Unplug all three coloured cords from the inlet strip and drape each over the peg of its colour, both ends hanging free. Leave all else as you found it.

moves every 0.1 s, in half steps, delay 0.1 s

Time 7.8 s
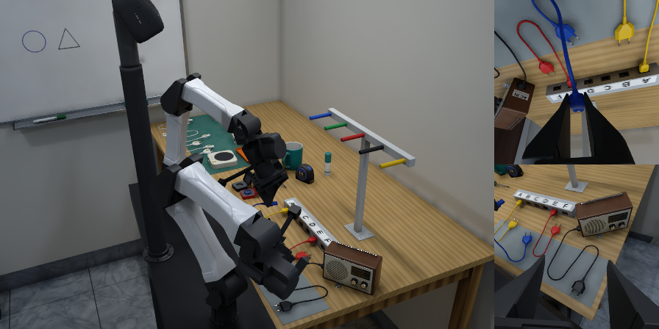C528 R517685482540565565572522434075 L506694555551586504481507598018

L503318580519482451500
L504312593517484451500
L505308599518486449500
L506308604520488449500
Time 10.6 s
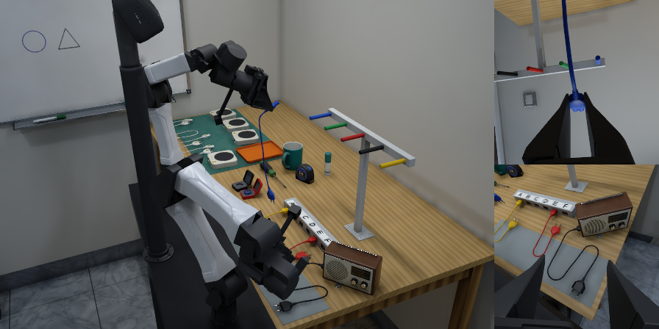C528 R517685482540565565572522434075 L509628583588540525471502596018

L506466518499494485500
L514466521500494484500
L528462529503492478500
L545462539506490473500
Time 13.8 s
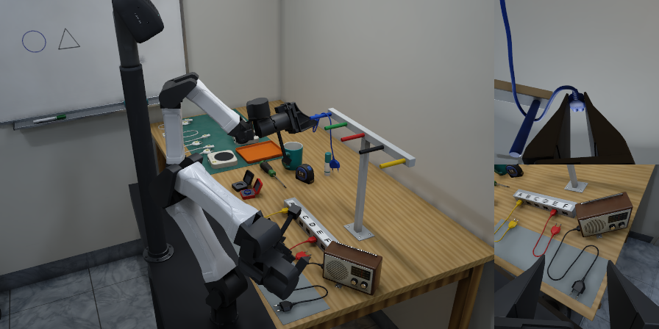C528 R517685482540565565572522434075 L545659622589482543468544584018

L515596487352554475500
L512584476348556472500
L507568469345552470500
L500550465349546468500
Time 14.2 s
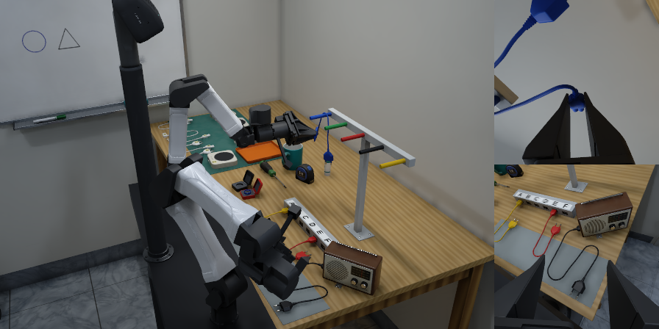C528 R517685482540565565572522434075 L547671625594493532491589545018

L496528470367538472500
L493510476391528476524
L493500484424520483500
hold
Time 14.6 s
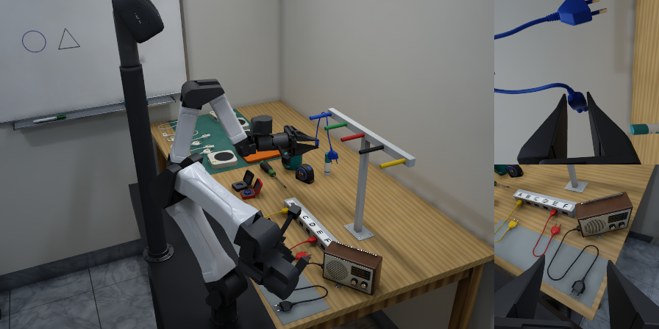C528 R517685482540565565572522434075 L548676622598497520505599490035

hold
L494500499483506494500
hold
L494510501
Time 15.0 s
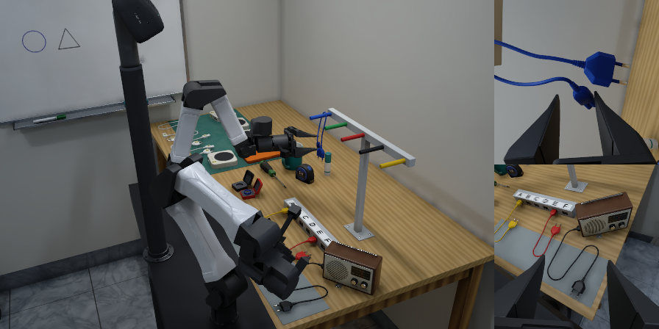C528 R517685482540565565572522434075 L548674621598495518509597476042

hold
hold
hold
hold
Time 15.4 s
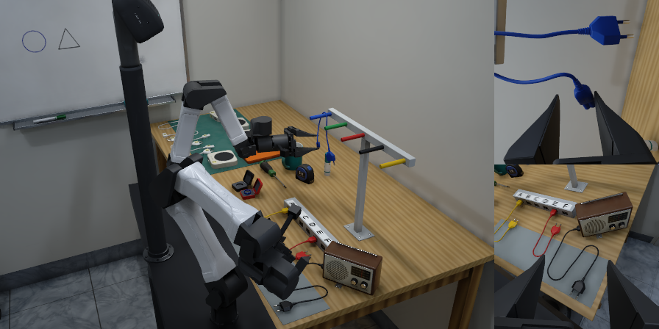C528 R517685482540565565572522434075 L548674621598495517509596475042

hold
hold
hold
hold
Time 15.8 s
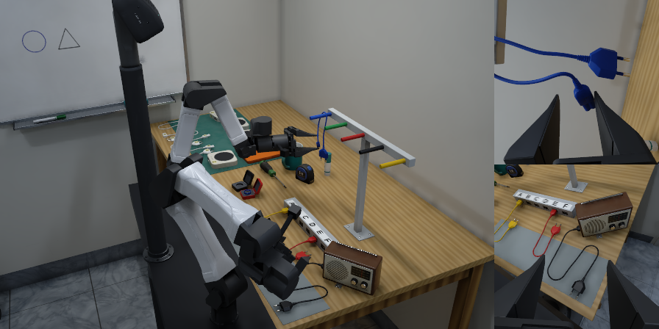C528 R517685482540565565572522434075 L548674621598495517509596475042

hold
hold
hold
hold
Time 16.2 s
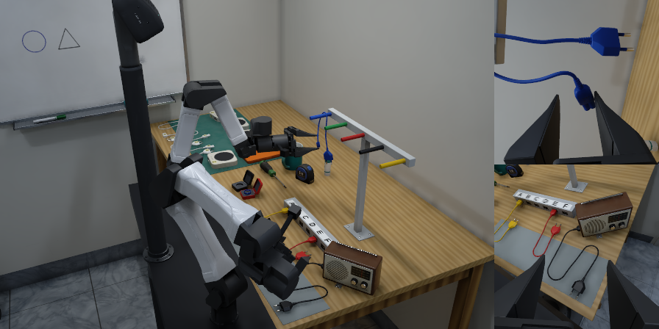C528 R517685482540565565572522434075 L548674621598495517509596475042

hold
hold
hold
hold
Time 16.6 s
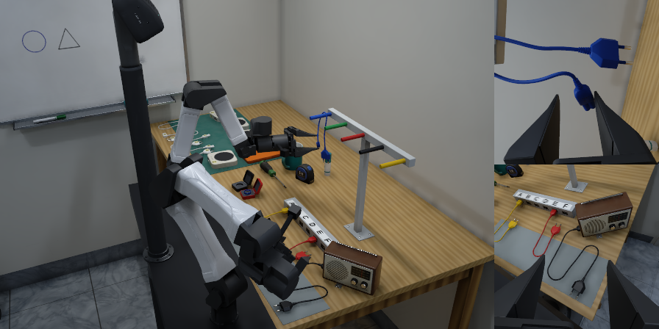C528 R517685482540565565572522434075 L548674621598495517509596475042

hold
hold
hold
hold
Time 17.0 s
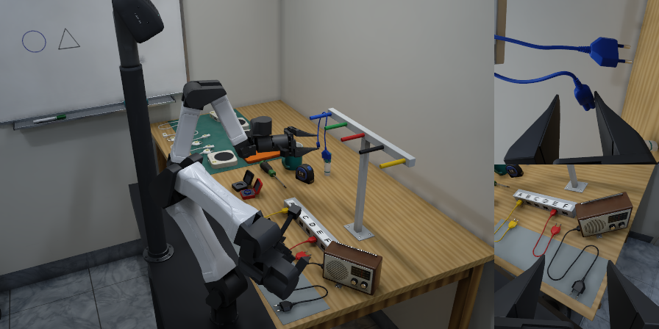C528 R517685482540565565572522434075 L548674621598495517509596475042

hold
hold
hold
hold
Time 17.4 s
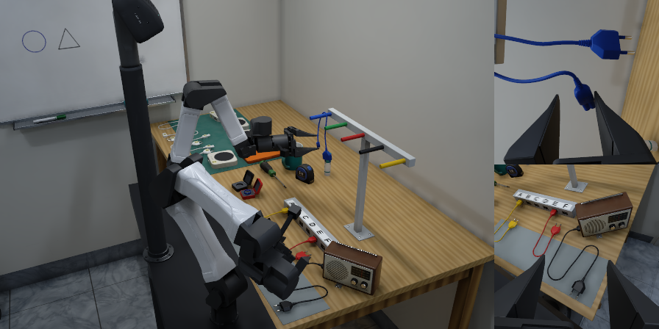C528 R517685482540565565572522434075 L548674621598495517509596475042

hold
hold
hold
hold
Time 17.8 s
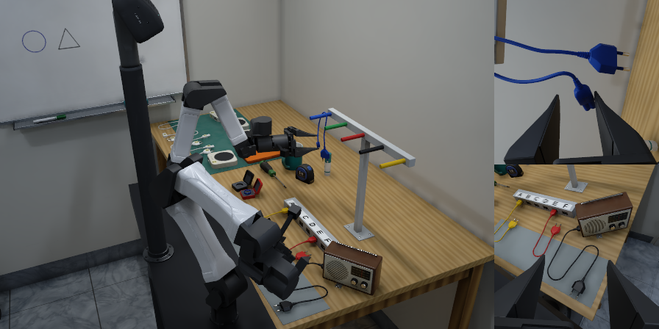C528 R517685482540565565572522434075 L548674621598495517509596475042

hold
hold
hold
hold
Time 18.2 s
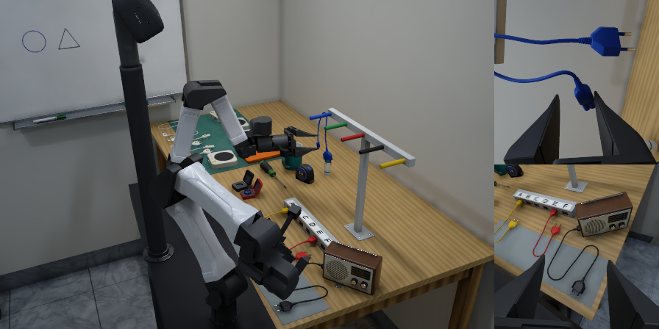C528 R517685482540565565572522434075 L548674621598495517509596475042

hold
hold
hold
hold
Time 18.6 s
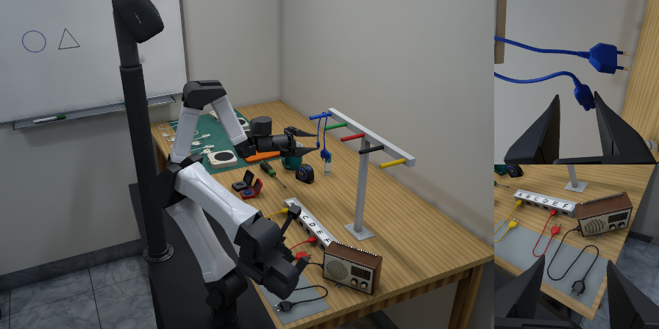C528 R517685482540565565572522434075 L548674621598495517509596475042

hold
hold
hold
hold
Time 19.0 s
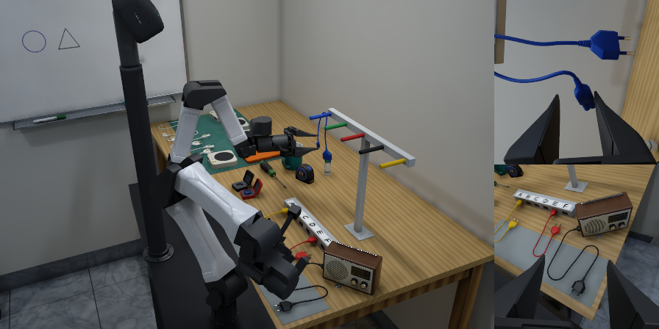C528 R517685482540565565572522434075 L548674621598495517509596475042

hold
hold
hold
hold
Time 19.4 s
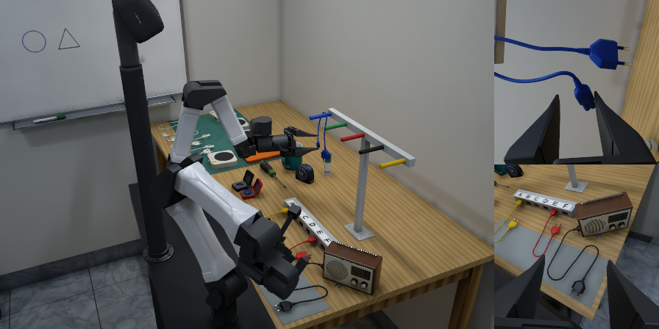C528 R517685482540565565572522434075 L548674621598495517509596475042

hold
hold
R499502506494490499467 L490514498
R499506512486478497500 L482514496
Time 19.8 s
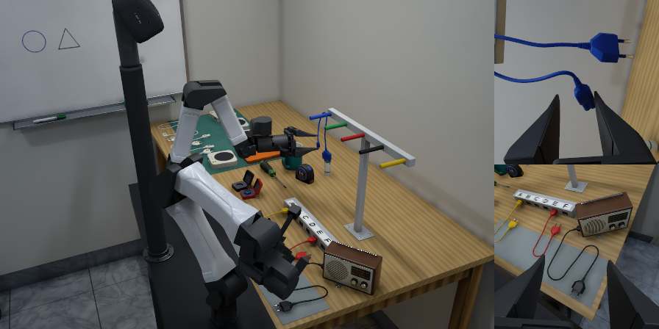C528 R517684482540565565572522434075 L548674621598495517509596475042

R497512524471454492500 L470514489
R499518533453430483500 L455510482
R503522540440412474500 L436502474498504500500
R512530548432402466500 L421484468503504497500
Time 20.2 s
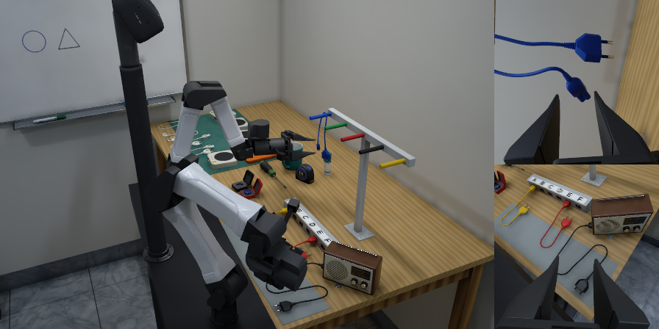C528 R515685487530568567582518446042 L545678620598498517507596474042

R518538559429398460500 L405466469517510498500
R527544572430398456500 L396458471532516503500
R536546580432398448500 L391470482555528518500
R544546588437400443500 L390498498576536537500
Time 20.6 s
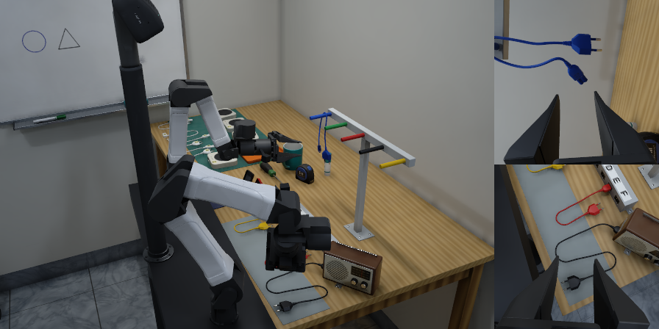C528 R513690500503584554600496500042 L531675616599499515504598479042

R549544593440402437500 L390536523590540557500
R551544595445402434500 L388570532595546572500
R552542600450402431500 L388590543596550583500
R553542602454400432500 L385586554594554584500
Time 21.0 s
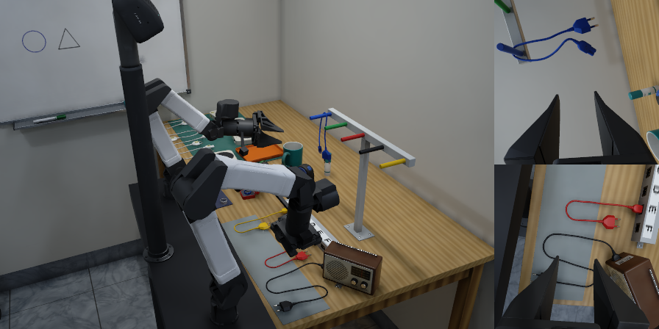C528 R514697516501595532583481553042 L517670624599510509488597520042

R555542604458400431500 L376574560594558582500
R555542604462400430500 L367564563593560580500
R558542599465400429500 L369556555591562578500
R559544593467400427500 L376552550589560577500
